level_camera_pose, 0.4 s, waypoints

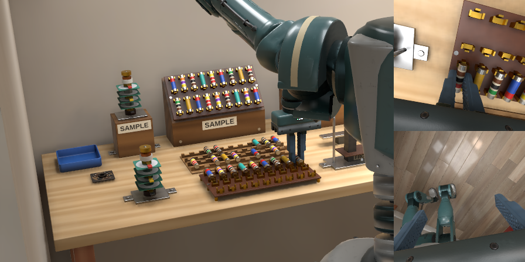R 755 359 1093, 0 100 0, 87 0 -49, 110. L 203 619 1493, 0 100 0, -96 0 -27, 12. Base. Camera 648, -2 34 94, 100 7 0
R689590523500600500587500451110 L551655623500600500404500473012 B500500500

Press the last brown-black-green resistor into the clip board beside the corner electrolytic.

L551651623500600500404500473026
